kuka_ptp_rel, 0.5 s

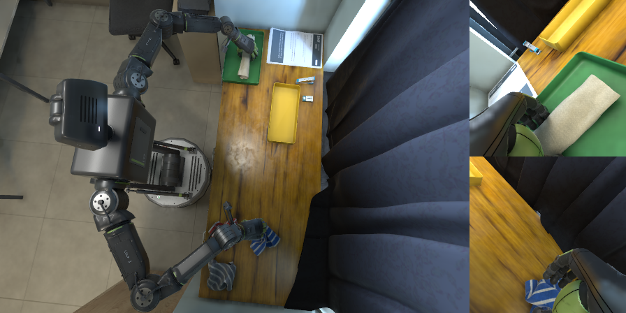R joints 90 61 -93 104 -113 56 -143, 540 -266 897, 0 0 -100, 98 21 0, 44, tips 15 18 124, 21 76 125, 4 76 125, -13 77 121, -28 79 110. L joints 38 79 -54 66 110 -38 -43, 467 597 775, 3 7 -100, -98 22 -2, 51, tips 15 -14 125, 21 -80 125, 4 -80 126, -13 -80 122, -28 -83 109. Torso joints 355. Base. Camera 467 -190 1922, -2 20 -98, 100 8 0

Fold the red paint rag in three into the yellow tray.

R: GRIP(43.9)
L: PTP_REL {A1 0.58, A2 0.51, A3 0.23, A4 0.52, A5 -0.54, A6 -0.78, A7 0.74}
L: GRIP(59.8)
L: SET_thumb({thumb_x -0.2, thumb_y 4.1, thumb_z 0.0})
L: SET_index({index_x 0.1, index_y -5.3, index_z 0.0})
L: SET_middle({middle_x -0.1, middle_y -5.5, middle_z 0.0})
L: SET_ring({ring_x 0.0, ring_y -4.3, ring_z 0.0})
L: SET_little({little_x -0.1, little_y -3.6, little_z 0.0})
